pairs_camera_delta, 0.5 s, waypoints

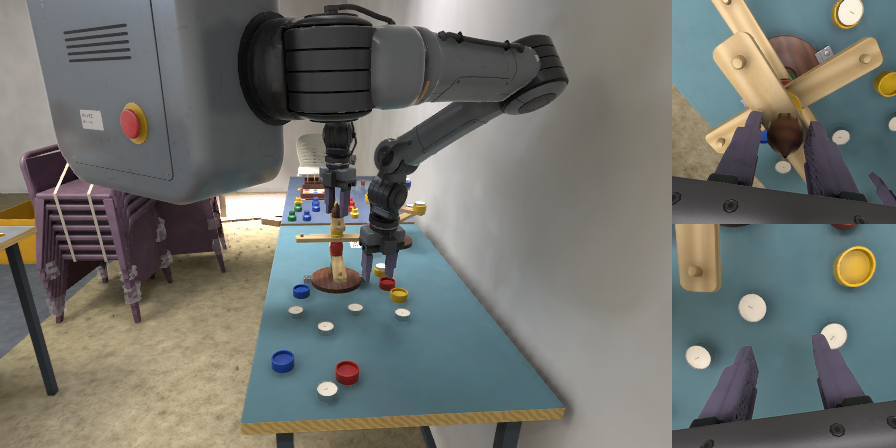R 100 118 930, -6 89 45, 95 -9 31, 50. L 3 -38 1082, -1 94 33, 78 21 -58, 39. Base. Camera 1336, 1 -95 -33

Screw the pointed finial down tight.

R: position x=+0 y=-1 z=+0 | L: position x=+0 y=+0 z=-2 rotation rx=+1.1 ry=-58.9 rz=-20.3 | base forward=+0 left=+0 turn_left=+0.0
